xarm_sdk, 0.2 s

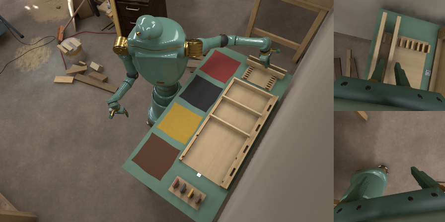R 342 -329 722, 0 0 -100, 0 -100 0, 110. L -85 786 888, 18 33 -92, 88 -47 1, 28. Base. Camera 1109 303 2396, -44 -14 -89, -12 99 -9
right.set_servo_cartesian([341.5, -329.4, 721.7, -180.0, 0.0, 0.0])
right.set_gripper_position(850)
left.set_servo_cartesian([-85.2, 785.5, 887.9, 179.6, -22.4, 62.1])
left.set_gripper_position(220)
base.move(0.0, 0.0, 0.0)

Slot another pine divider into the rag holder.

right.set_servo_cartesian([341.6, -329.3, 721.7, -180.0, 0.0, 0.1])
left.set_servo_cartesian([-85.1, 785.6, 885.0, 179.7, -22.4, 62.1])
